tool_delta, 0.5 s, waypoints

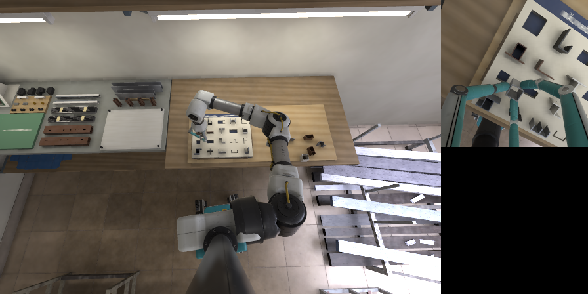R -113 1037 464, -1 100 1, 100 1 4, 23, tips 0 -16 199, 17 8 199, -17 9 199. Base. Camera 1975, 0 93 36, 100 0 0

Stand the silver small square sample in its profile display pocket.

R493470529500500502485t500503499i492498498m509498498 B500500500
